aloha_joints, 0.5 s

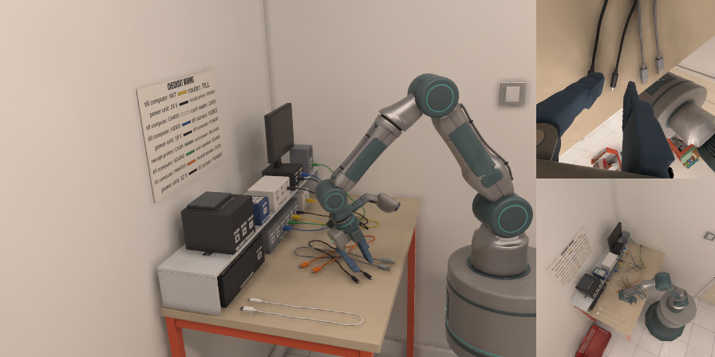R joints -32 25 113 -8 67 -102, 376 180 879, -29 -33 -90, -60 -67 44, 34. Torso joints 79. Base. Camera -43 1478 1594, 46 -83 -31, -88 -46 -8
[-0.560, 0.439, 1.966, -0.135, 1.173, -1.773, 0.38, 0.079, 0.000, 0.000, 0.000]

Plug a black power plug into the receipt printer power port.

[-0.558, 0.452, 1.976, -0.137, 1.148, -1.776, 0.15, 0.079, 0.000, 0.000, 0.000]
